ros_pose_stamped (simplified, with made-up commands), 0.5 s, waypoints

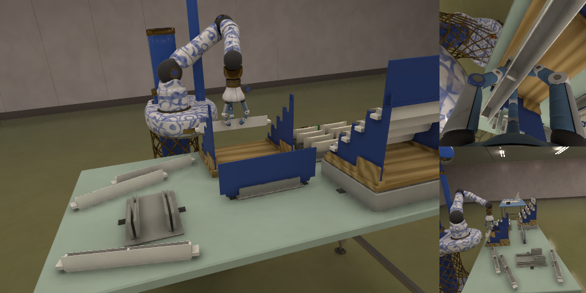R 277 223 133, -7 -2 -100, 100 0 -7, 39, tips 0 -21 150, 26 17 147, -26 17 146. Base. Camera 1435 -126 492, -91 22 -36, 26 96 -7
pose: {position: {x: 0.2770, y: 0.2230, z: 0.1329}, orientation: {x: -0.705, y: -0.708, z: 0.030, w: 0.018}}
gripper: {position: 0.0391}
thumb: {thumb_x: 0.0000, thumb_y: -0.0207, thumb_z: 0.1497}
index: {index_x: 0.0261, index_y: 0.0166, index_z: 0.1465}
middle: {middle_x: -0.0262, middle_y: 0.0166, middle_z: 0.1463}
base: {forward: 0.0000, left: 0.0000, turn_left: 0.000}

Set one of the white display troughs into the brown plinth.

pose: {position: {x: 0.2771, y: 0.2312, z: 0.0929}, orientation: {x: -0.708, y: -0.705, z: 0.027, w: 0.021}}
gripper: {position: 0.0256}
thumb: {thumb_x: 0.0000, thumb_y: -0.0031, thumb_z: 0.1428}
index: {index_x: 0.0216, index_y: 0.0040, index_z: 0.1437}
middle: {middle_x: -0.0215, middle_y: 0.0040, middle_z: 0.1431}
base: {forward: -0.0001, left: 0.0001, turn_left: 0.000}
